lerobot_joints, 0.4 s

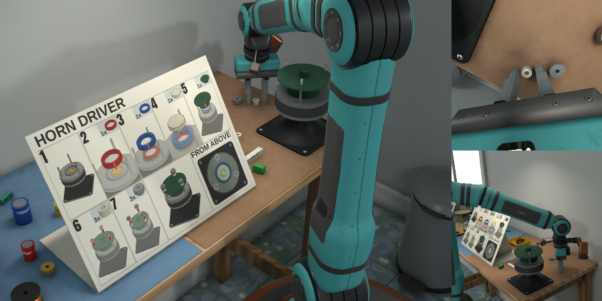R joints 21 -4 120 0 64 9, 542 -187 14, -1 0 -100, 51 86 0, 30. Base. Camera -501 712 818, 65 -50 -58, -61 -79 0
{"j1.pos": 21.2, "j2.pos": -4.2, "j3.pos": 119.9, "j4.pos": -0.2, "j5.pos": 64.4, "j6.pos": 9.5, "grip.pos": 27, "forward.pos": 0.0, "left.pos": 0.0, "turn_left.pos": 0.0}

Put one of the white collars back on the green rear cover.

{"j1.pos": 21.2, "j2.pos": -4.2, "j3.pos": 119.9, "j4.pos": -0.2, "j5.pos": 64.4, "j6.pos": 9.5, "grip.pos": 8, "forward.pos": 0.1, "left.pos": 0.2, "turn_left.pos": 0.0}
